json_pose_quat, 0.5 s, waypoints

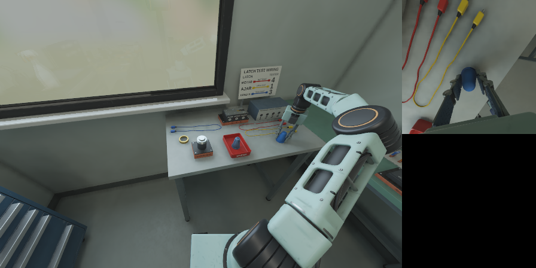R 574 -342 892, 0 0 -100, -57 -82 0, 40. Camera 3 135 1437, 74 0 -68, 0 -100 0
{"arm": {"position": [0.574, -0.342, 0.892], "rotation": [0.002, -0.955, 0.296, 0.000], "gripper": 0.040}}

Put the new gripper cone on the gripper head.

{"arm": {"position": [0.574, -0.342, 0.906], "rotation": [0.002, -0.958, 0.287, 0.000], "gripper": 0.026}}
